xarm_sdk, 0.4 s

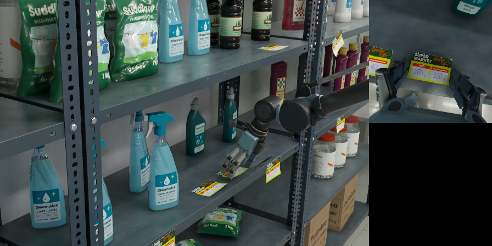R 662 454 871, 28 31 -91, 72 -69 -2, 107. Camera -942 878 1571, 94 -14 -31, -14 -99 2
arm.set_servo_cartesian([662.4, 454.4, 871.1, -178.9, -24.8, 45.6])
arm.set_gripper_position(761)

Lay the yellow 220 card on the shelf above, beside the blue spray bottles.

arm.set_servo_cartesian([662.8, 455.1, 890.1, -178.7, -24.9, 45.5])
arm.set_gripper_position(726)
